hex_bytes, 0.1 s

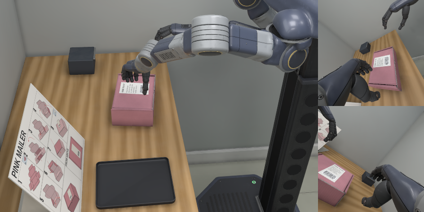R 33 893 1560, -57 82 2, -82 -58 3, 65, tips 15 7 125, 21 86 126, 4 87 125, -12 87 122, -27 89 109. L -63 886 1283, -3 100 7, 47 8 -88, 65, tips 15 -7 124, 21 -87 126, 4 -87 125, -13 -88 122, -27 -89 109. Base. Camera 1080, 0 61 79, 100 -1 0

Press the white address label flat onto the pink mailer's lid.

8048007FE80080080052F8008008008008008008008008008008008008008008007518D37E780B7E87C4530800800800800800800800800800800800800800800800800800800
